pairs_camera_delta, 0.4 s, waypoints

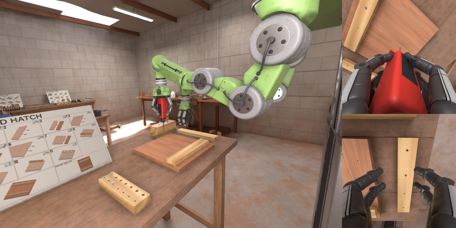R 103 59 1035, 6 98 20, 63 -20 75, 61, tips 18 -39 147, 18 38 146, -18 38 147, -18 -38 147. L -43 -3 840, 6 98 21, -99 3 14, 18, tips 21 16 144, 18 -18 145, -18 -16 145, -18 18 145. Base. Camera 364, -6 -98 -21

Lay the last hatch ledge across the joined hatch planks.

R: position x=+4 y=-3 z=-3 rotation rx=+0.2 ry=-0.1 rz=+0.2 grip=-1 thumb thumb_x=+0 thumb_y=+0 thumb_z=+0 index index_x=+0 index_y=+0 index_z=+0 middle middle_x=+0 middle_y=+0 middle_z=+0 ring ring_x=+0 ring_y=+0 ring_z=+0 | L: position x=+5 y=-4 z=-3 rotation rx=+0.3 ry=+0.0 rz=-0.2 grip=-15 thumb thumb_x=-3 thumb_y=-30 thumb_z=-17 index index_x=+0 index_y=+44 index_z=-28 middle middle_x=+0 middle_y=+43 middle_z=-29 ring ring_x=+0 ring_y=-42 ring_z=-28 | base forward=+22 left=+3 turn_left=-2.4
